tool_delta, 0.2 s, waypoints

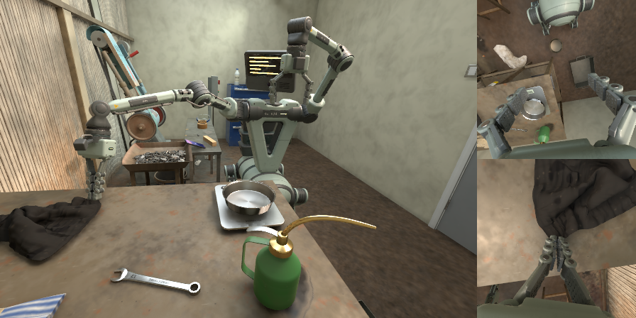R -404 349 545, -4 95 -32, -99 0 13, 2. L 189 97 799, 0 100 0, 98 0 19, 116. Camera 370, 2 37 93, 100 -5 0

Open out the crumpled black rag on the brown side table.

R500470489500500500502
